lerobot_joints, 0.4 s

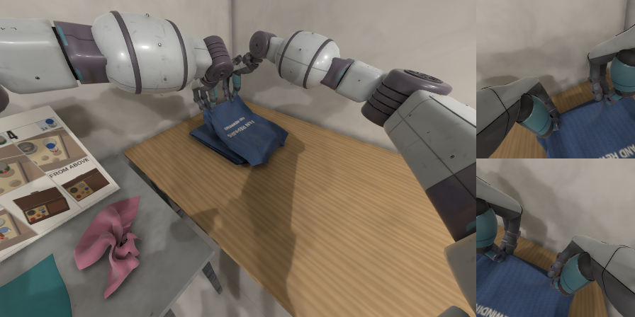R joints 122 44 -78 71 94 -58 -4, 960 -246 152, -1 15 -99, 86 50 7, 0, tips 20 46 153, 34 62 154, 5 67 154. L joints 139 10 -104 83 62 -81 112, 888 -131 153, 16 -14 -98, -85 -52 -6, 0, tips 20 -47 153, 25 -68 155, 6 -69 153. Torso joints 294. Base. Head -20 44. Camera 251 -28 467, 68 -25 -70, -34 -94 0
{"right_j1.pos": 121.7, "right_j2.pos": 43.8, "right_j3.pos": -78.0, "right_j4.pos": 71.0, "right_j5.pos": 94.2, "right_j6.pos": -57.7, "right_j7.pos": -3.5, "right_grip.pos": 0, "right_thumb_x.pos": 19.7, "right_thumb_y.pos": 46.3, "right_thumb_z.pos": 153.1, "right_index_x.pos": 33.6, "right_index_y.pos": 61.9, "right_index_z.pos": 154.1, "right_middle_x.pos": 5.3, "right_middle_y.pos": 66.7, "right_middle_z.pos": 153.9, "left_j1.pos": 138.6, "left_j2.pos": 9.7, "left_j3.pos": -103.7, "left_j4.pos": 82.5, "left_j5.pos": 62.0, "left_j6.pos": -81.4, "left_j7.pos": 111.9, "left_grip.pos": 0, "left_thumb_x.pos": 20.2, "left_thumb_y.pos": -47.4, "left_thumb_z.pos": 152.5, "left_index_x.pos": 25.0, "left_index_y.pos": -67.5, "left_index_z.pos": 154.8, "left_middle_x.pos": 6.2, "left_middle_y.pos": -69.1, "left_middle_z.pos": 152.9, "t1.pos": 294.2, "forward.pos": 0.0, "left.pos": 0.0, "turn_left.pos": 0.0, "pan.pos": -20.0, "tilt.pos": 44.1}

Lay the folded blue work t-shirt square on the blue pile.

{"right_j1.pos": 121.4, "right_j2.pos": 37.8, "right_j3.pos": -80.4, "right_j4.pos": 62.0, "right_j5.pos": 95.7, "right_j6.pos": -58.5, "right_j7.pos": -7.4, "right_grip.pos": 0, "right_thumb_x.pos": 24.9, "right_thumb_y.pos": 76.4, "right_thumb_z.pos": 140.7, "right_index_x.pos": 28.8, "right_index_y.pos": 45.7, "right_index_z.pos": 146.0, "right_middle_x.pos": 6.6, "right_middle_y.pos": 58.3, "right_middle_z.pos": 150.2, "left_j1.pos": 135.5, "left_j2.pos": 10.5, "left_j3.pos": -104.2, "left_j4.pos": 77.8, "left_j5.pos": 62.9, "left_j6.pos": -76.3, "left_j7.pos": 107.6, "left_grip.pos": 0, "left_thumb_x.pos": 25.1, "left_thumb_y.pos": -74.7, "left_thumb_z.pos": 141.3, "left_index_x.pos": 28.7, "left_index_y.pos": -46.7, "left_index_z.pos": 145.8, "left_middle_x.pos": 6.7, "left_middle_y.pos": -63.5, "left_middle_z.pos": 150.6, "t1.pos": 293.2, "forward.pos": -0.1, "left.pos": 0.0, "turn_left.pos": 0.0, "pan.pos": -20.1, "tilt.pos": 44.1}
